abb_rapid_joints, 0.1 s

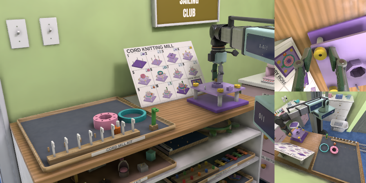R joints 84 92 99 99 0 -92 80, 114 -655 96, 0 0 -100, -27 96 0, 37. Torso joints 614. Base. Camera 471 619 421, 3 -96 -28, -100 -2 -5
MoveAbsJ [84.4,91.7,99.4,99.4,-0.1,-91.8,79.7], vmax, fine, tool0;
g_MoveTo 37.1;
Set_torso [614.3];
Set_base [0.0,0.0,0.0];

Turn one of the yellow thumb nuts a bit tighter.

MoveAbsJ [84.4,91.8,99.4,99.4,-0.1,-91.9,79.9], vmax, fine, tool0;
g_MoveTo 39.4;
